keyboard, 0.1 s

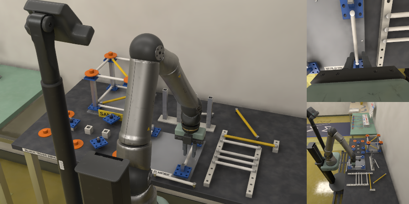R 124 965 1132, 0 100 0, 94 0 -34, 24. Base. Camera 1032, -1 54 84, 100 2 0

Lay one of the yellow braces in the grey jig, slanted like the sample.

> d16 r6 w15 q1
